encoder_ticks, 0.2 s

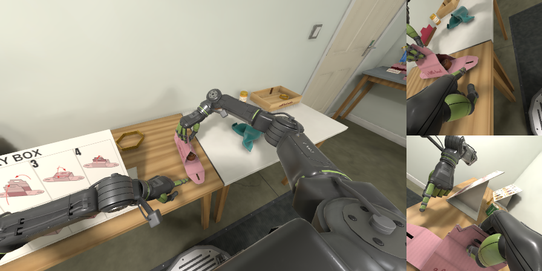R joints 72 38 -69 64 127 -79 -73, 525 -145 109, -12 31 -94, -6 95 32, 0, tips 15 37 123, 19 52 125, 4 51 124, -12 61 120, -28 52 109. L joints 68 35 -87 128 52 -67 37, 331 3 37, -7 6 -100, -52 85 8, 0, tips 31 -79 95, 27 -144 97, 5 -40 64, -10 -38 59, -22 -38 55. Torso joints 347. Base. Head -24 43. Camera 98 -35 545, 67 -30 -68, -41 -91 0
2864,2482,1264,2782,3498,1144,1213,0,15,37,123,19,52,125,4,51,124,-12,61,120,-28,52,109,2821,2442,1063,3505,2643,1291,2472,0,31,-79,95,27,-144,97,5,-40,64,-10,-38,59,-22,-38,55,347,0,0,2048,1774,2538

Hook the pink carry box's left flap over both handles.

2888,2434,1259,2687,3511,1084,1224,0,17,52,118,19,39,120,4,47,122,-12,61,120,-28,52,108,2804,2431,1052,3491,2617,1300,2474,0,31,-79,95,27,-146,94,5,-40,65,-10,-38,59,-21,-37,55,347,0,0,2048,1774,2538
